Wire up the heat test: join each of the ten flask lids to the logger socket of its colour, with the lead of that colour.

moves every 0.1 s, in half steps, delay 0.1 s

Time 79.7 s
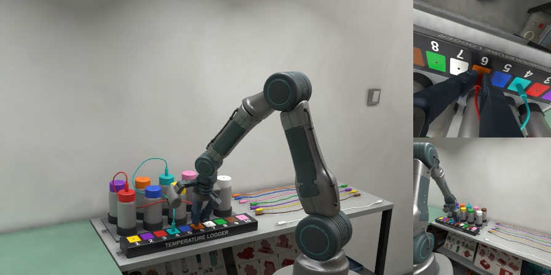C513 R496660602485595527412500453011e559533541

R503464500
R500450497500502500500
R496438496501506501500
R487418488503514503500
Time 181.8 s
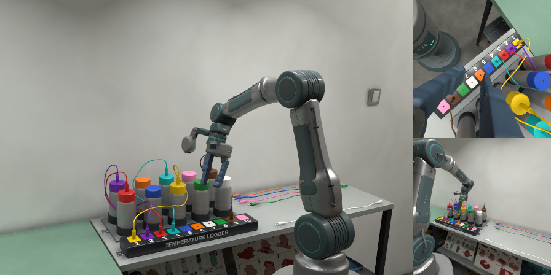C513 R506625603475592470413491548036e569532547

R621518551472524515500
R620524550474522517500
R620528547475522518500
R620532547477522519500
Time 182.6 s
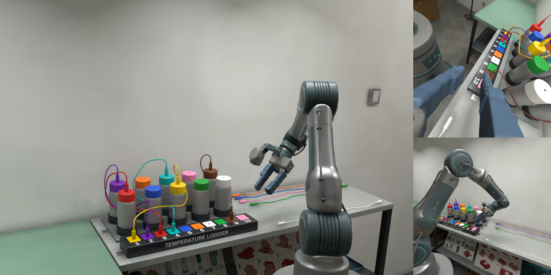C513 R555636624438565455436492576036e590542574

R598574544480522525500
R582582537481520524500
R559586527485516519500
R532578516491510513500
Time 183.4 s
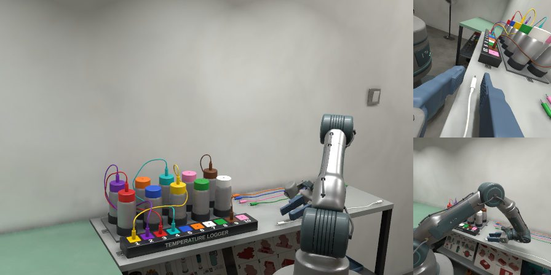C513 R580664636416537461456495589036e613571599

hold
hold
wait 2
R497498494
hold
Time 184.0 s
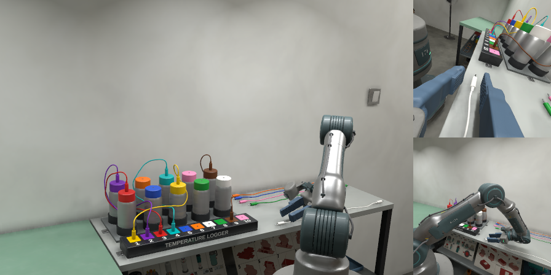C513 R580665636416537460455495589036e613572600

hold
hold
R495510490500498500485
R491520481500496500500
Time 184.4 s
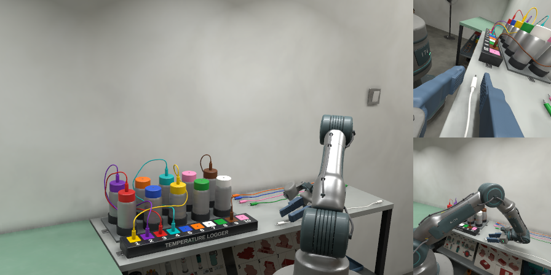C513 R580665636416537460455495589036e613572600

R488524481500496500500
R487518488
R488514492
R488512495
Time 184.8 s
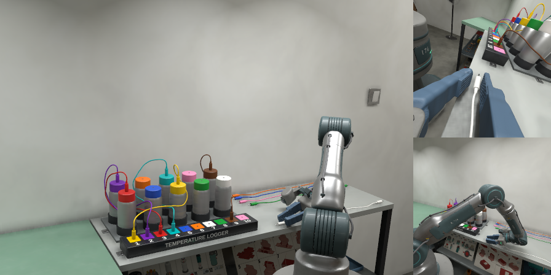C513 R577670633417537458453495588021e612573601

R493506496
hold
R497500497500500500479
hold
hold
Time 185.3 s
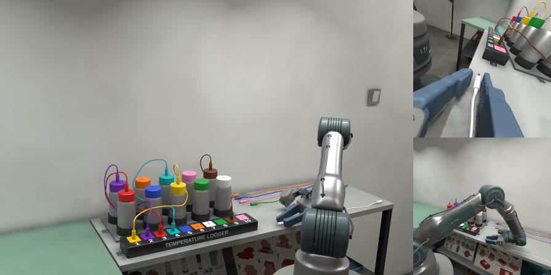C513 R576671633417537458453495588021e612574602

hold
hold
hold
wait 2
R494478495503498497500
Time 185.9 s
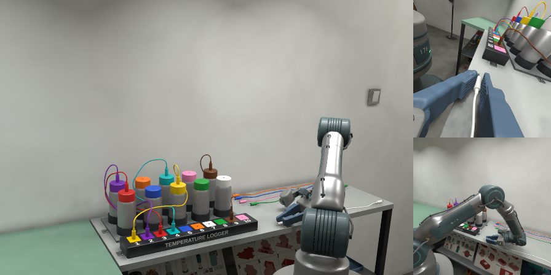C513 R576671633417537458453495588011e612574602

R487450491507494493500
R472422483513484482500
R461410478520476475500
R449406470527470468500
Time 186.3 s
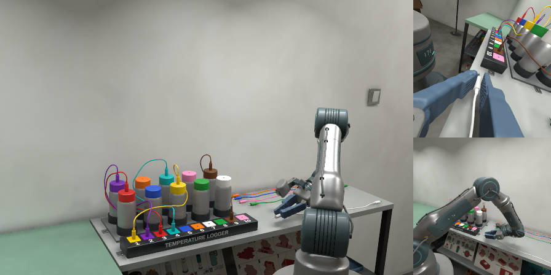C513 R572660631424547455447494584011e607565597

R443410467531468466500
R439416466534468469500
R438422465535468470500
R435428465538468473500
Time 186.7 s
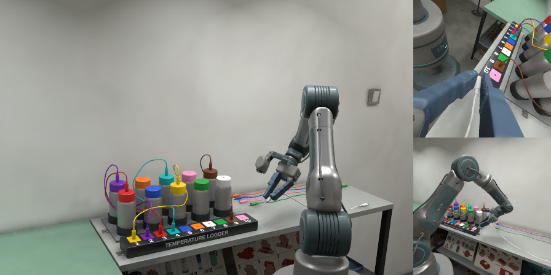C513 R560642625448572454427491568011e591545578

R429432465540468474500
R423440462540468477500
R419446461540468480500
R415460463542466481500
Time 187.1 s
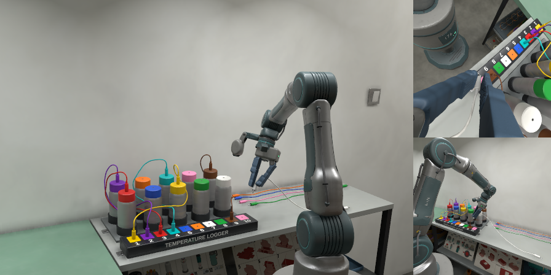C513 R545629617473591469412490546011e580533555

R413472464542466484500
R414490467542466487500
R418506471543466491500
R424526477544464494500
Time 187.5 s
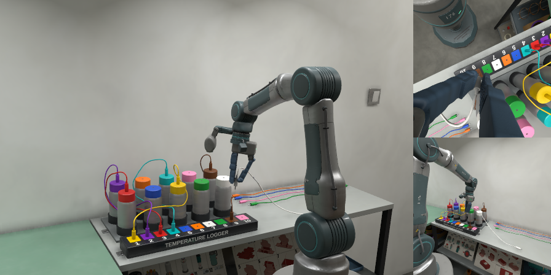C513 R527625611490599494402491520011e576529538

R431542481544462497500
R440562486542462498500
R446576488540464501500
R459584492533470503500
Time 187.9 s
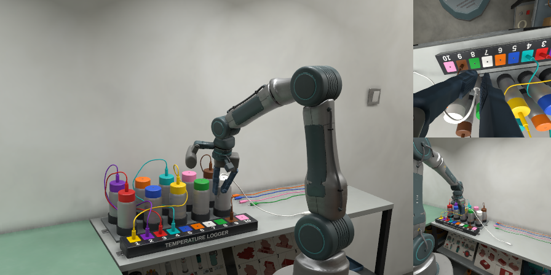C513 R512636607492597522401493491011e575528532

R470584494526476504500
R486572498514486505500
R497554497506494503500
R503530497
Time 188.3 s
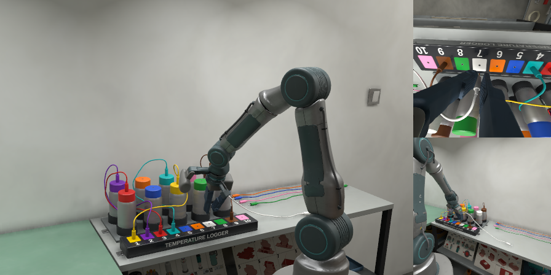C513 R506651606485593535403494475011e569529535

hold
hold
hold
R501498501
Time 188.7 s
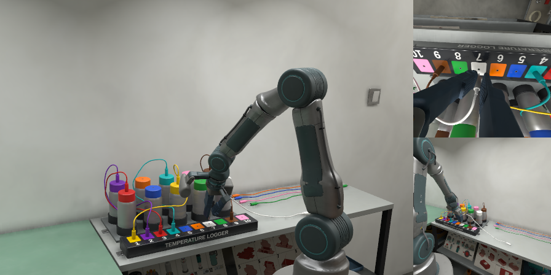C513 R506654606485592535403494475011e567529536

hold
R503498503
R504498504
hold
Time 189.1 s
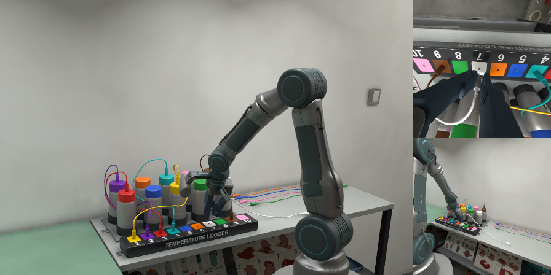C513 R507654607485592535403494475011e567530537

hold
hold
R500508497501500499500
R500520494
R500522494
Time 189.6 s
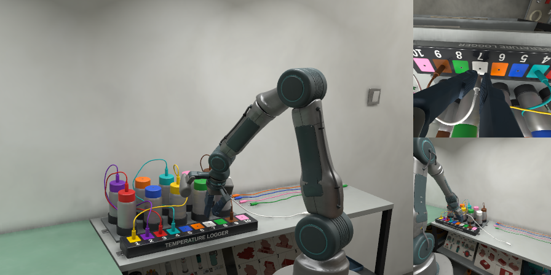C513 R507655607485592535403494475011e567530537

R501514499
R501508501
R503508500
R501510499
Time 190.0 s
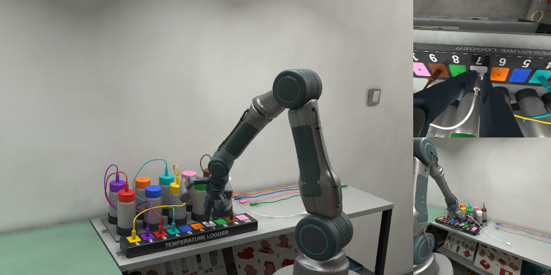C513 R506659607486592535403495475011e564531539

R501510499
R501508499
R501506499500500500500
hold
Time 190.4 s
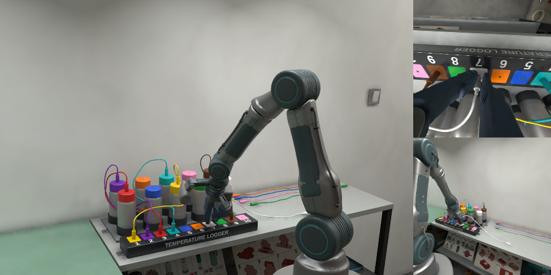C513 R507660607486592536403495475011e563531540

hold
R501508496491498498500
R503512494487498496500
R503516494489500498500
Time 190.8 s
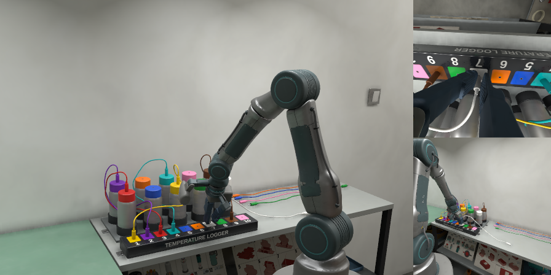C513 R507661606486593535403495475011e563531540

R501522496493500499500
R501526496
R501526496
hold
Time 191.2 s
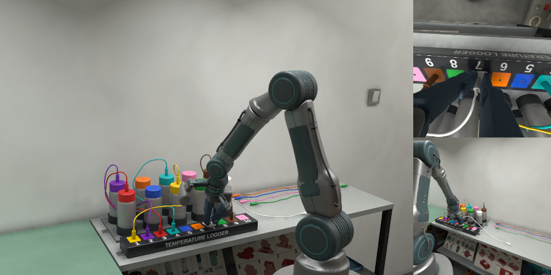C513 R507662606487594531403495475011e562532542

hold
R501520496
hold
R501518496
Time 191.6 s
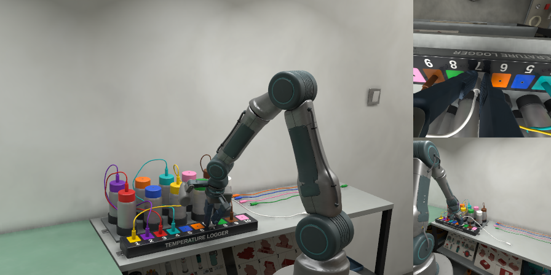C513 R507663606487594531403495475011e561532542

R501510496
R500502497
R500498497
R500494497
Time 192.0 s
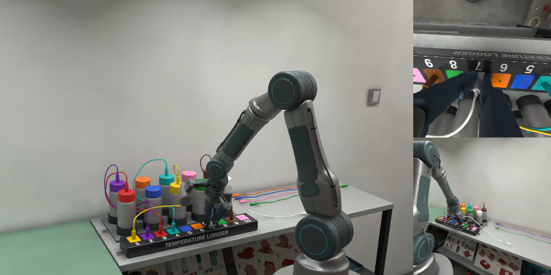C513 R507663606488595530403495475011e562532542

hold
hold
R500494497500500500511
hold
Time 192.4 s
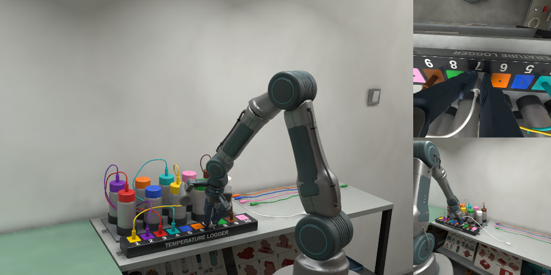C513 R507663606488595529403495475011e562532542

hold
hold
hold
R500500500
R501496499
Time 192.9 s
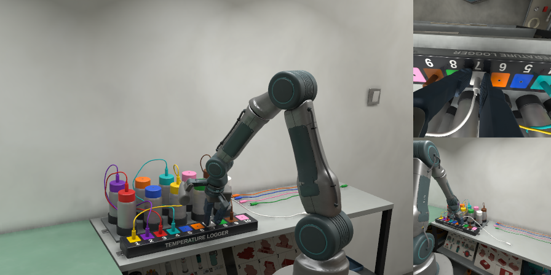C513 R507662606488595529403495475022e562532542

R505478488499498501500
R510452477494496500500
R520422478489490498500
R528400487478484494514
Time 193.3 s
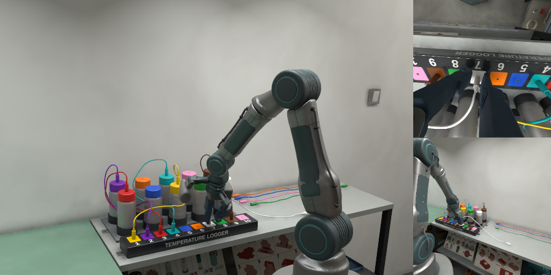C513 R507658604487595528404495474022e565530539

R538388505470474491500
R550386519464466489500
R564400531461462486500
R575418539461460483500
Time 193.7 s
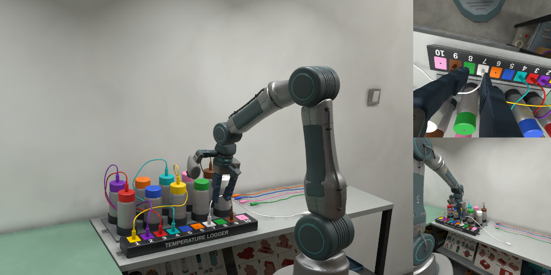C513 R515637604490599508409494459035e574528534

R587442544465458479500
R597462545468456476500
R605478545472454474500
R610492546475454474500
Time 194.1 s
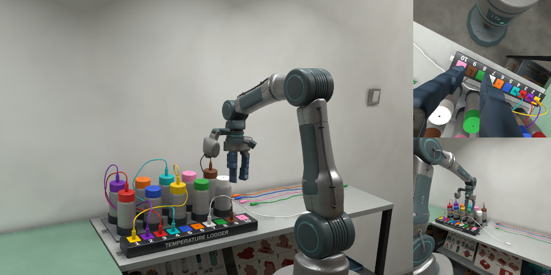C513 R532623612504598482424491435036e572530545

R611502547477454471500
R611512550480454468500
R611520550483454468500
R610526552484454467500
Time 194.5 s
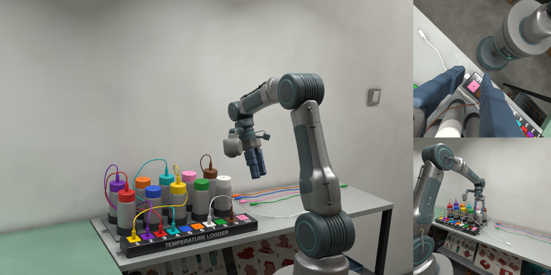C513 R554624622529592472448491415036e570535557

R609532553488454465500
R603538556493454464500
R597544556495454463500
R589548557497454462500
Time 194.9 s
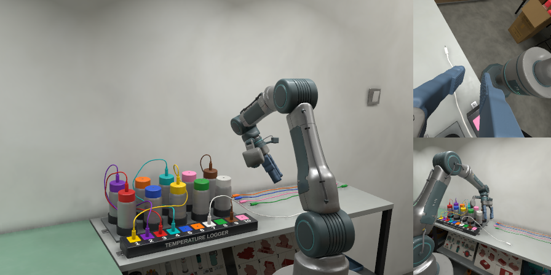C513 R576630633557579478475491404036e569540567

R583554557500456459500
R578562560502458459500
R572572560507458460500
R566578558508460461500
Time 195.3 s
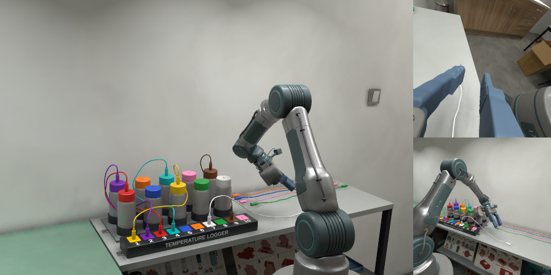C513 R593641645580560497502492400036e566545575

R555580547510466468500
R543578536507474477500
R531564523506484487500
R522550512504492493500
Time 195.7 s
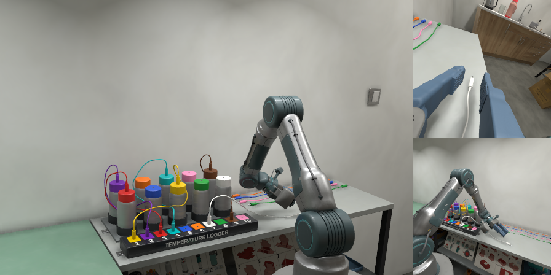C513 R605658656589541519523494403036e564556588

R511526502
hold
R500498497
hold
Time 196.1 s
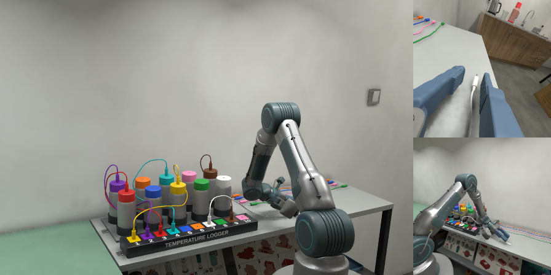C513 R608665657590537523526495404036e564561593

hold
hold
R498496496
hold
R498496496
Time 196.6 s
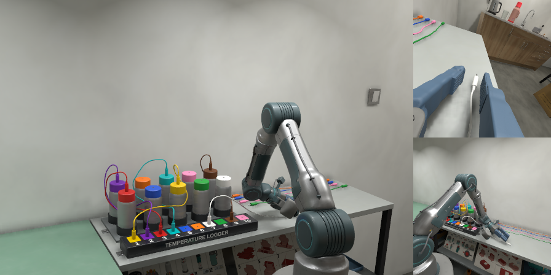C513 R608665657590538523526495404036e564561593

hold
hold
R510508504500498500485
R520520510
R522524512
